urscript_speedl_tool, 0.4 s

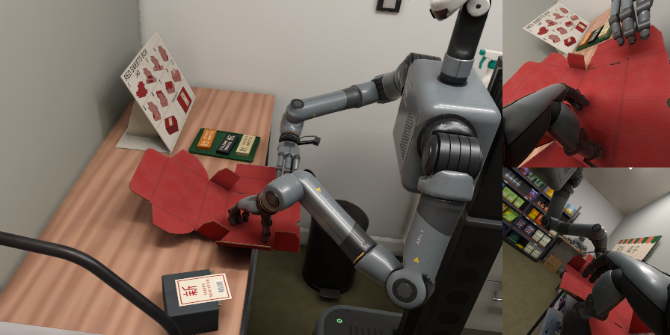R 168 891 1229, -9 78 -62, -11 -63 -77, 51, tips 17 13 124, 27 80 125, 6 80 124, -16 80 121. L 61 914 1045, -2 100 0, 63 1 -77, 78, tips 16 1 123, 28 -93 125, 6 -94 124, -17 -95 121. Base. Camera 931, 3 56 82, 100 -6 0

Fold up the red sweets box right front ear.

speedl(in_tool([0.008, 0.119, 0.004, 0.00, 0.00, 0.00]), a=5) # right
rq_move(123) # right
set_thumb([0.000, 0.000, 0.000]) # right
set_index([0.000, 0.000, 0.000]) # right
set_middle([0.000, 0.000, 0.000]) # right
set_ring([0.000, 0.000, 0.000]) # right
speedl(in_tool([0.000, 0.000, 0.000, 0.00, 0.00, 0.00]), a=5) # left
rq_move(46) # left
set_thumb([0.000, 0.000, 0.000]) # left
set_index([0.000, 0.000, 0.000]) # left
set_middle([0.000, 0.000, 0.000]) # left
set_ring([0.000, 0.000, 0.000]) # left
set_base([0.000, 0.000, 0.000])
